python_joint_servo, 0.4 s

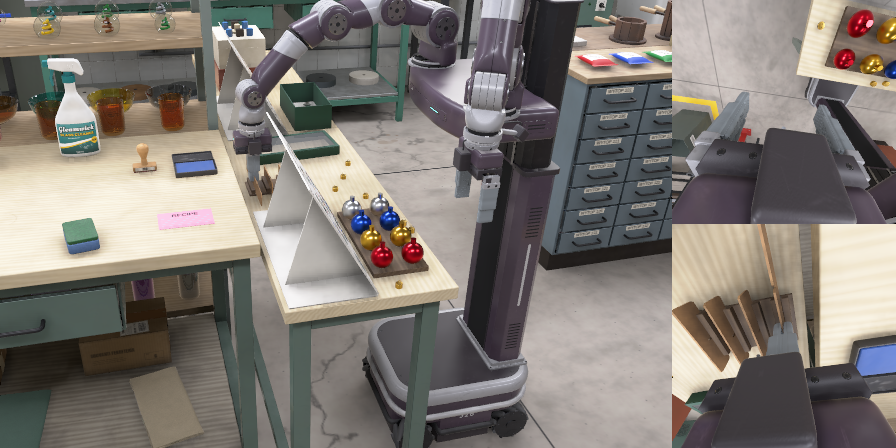R joints -10 69 17 49 0 45 -81, 580 -94 41, 0 0 -100, 100 2 0, 2. L joints 60 15 25 104 0 36 -60, 239 500 225, 0 0 -100, 0 -100 0, 94. Torso joints 795. Base. Camera 808 1577 841, -23 -84 -49, -97 25 2
right.servo_j([-0.176, 1.208, 0.288, 0.857, 0.007, 0.784, -1.422])
right.gripper.move(0.002)
left.servo_j([1.051, 0.269, 0.436, 1.816, 0.001, 0.621, -1.052])
left.gripper.move(0.094)
torso.move(0.795)
base.move(0.000, 0.000, 0.000)

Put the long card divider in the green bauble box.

right.servo_j([-0.176, 1.179, 0.292, 0.877, 0.007, 0.791, -1.422])
right.gripper.move(0.000)
left.servo_j([1.053, 0.268, 0.436, 1.817, 0.002, 0.621, -1.054])
base.move(0.000, 0.000, 0.001)
